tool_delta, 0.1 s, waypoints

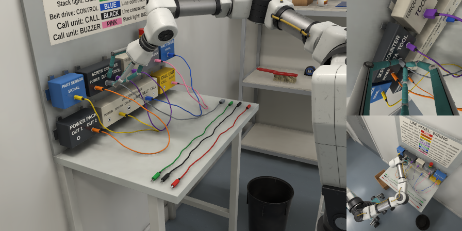R -220 376 1145, -63 69 37, 58 73 -37, 18, tips 0 -25 200, 9 7 197, -8 8 197. Base. Camera 584, -2 41 91, 100 4 0

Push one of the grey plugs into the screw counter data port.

R502492506501500500486i486492494m513491495 B500500500
